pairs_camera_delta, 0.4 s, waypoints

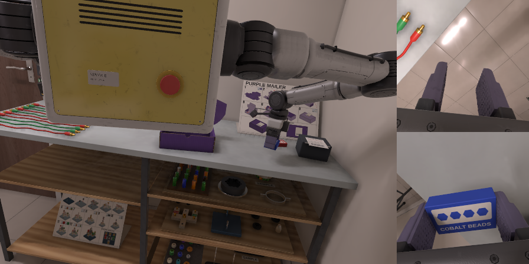R 299 40 942, -10 93 34, 47 -26 84, 74. L -504 -96 854, 6 91 42, 45 35 -82, 40. Base. Camera 415, 10 -93 -34

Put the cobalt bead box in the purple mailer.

R: position x=-42 y=-43 z=+3 rotation rx=-1.7 ry=+16.3 rz=+5.9 grip=-2 | L: position x=+0 y=+0 z=+0 | base forward=+0 left=+0 turn_left=+0.0
